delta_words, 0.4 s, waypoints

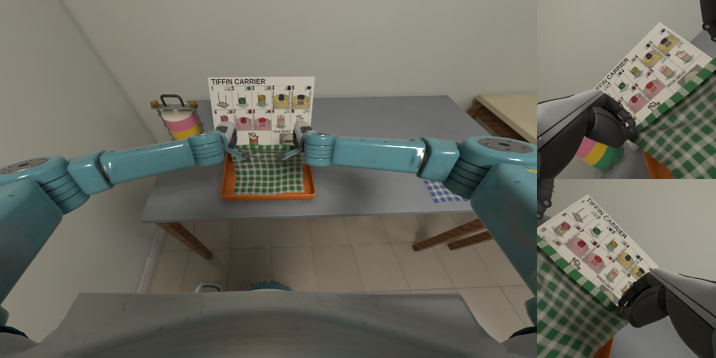R 100 444 456, 0 94 34, 0 -34 94, 0, tips 16 43 122, 21 57 125, 5 57 124. L -126 442 455, 0 94 34, 0 34 -94, 0, tips 18 -44 122, 23 -58 125, 5 -50 122. Base. Head 0 55. Camera 611, 0 82 57, 100 0 0

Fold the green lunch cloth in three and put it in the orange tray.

R down 12 near 30 tipnear 1t503524488i498483493m500493497 L down 9 near 32 tipaway 0t500477488i497520491m500504498 B500500500 E500500
